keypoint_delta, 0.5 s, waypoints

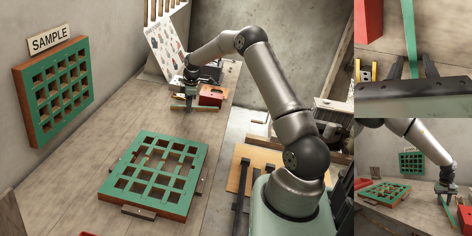R 101 674 1175, 0 100 0, 1 0 -100, 40. Camera 690, 4 53 85, 100 -7 0

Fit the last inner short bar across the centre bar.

R500500500499500460499500540
